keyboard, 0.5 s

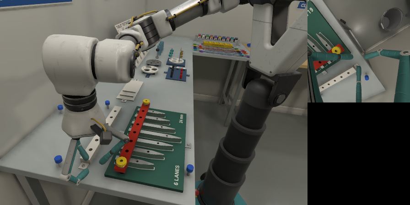R -130 399 288, -1 100 -1, -96 -1 -28, 36, tips 0 -24 168, 21 12 167, -21 12 168. Base. Camera 473, 4 54 84, 100 -7 0

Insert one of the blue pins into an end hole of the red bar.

> d22 r17 w4 q2 x12 thumb 0 3 -1 index -5 -2 -2 middle 5 -3 -3
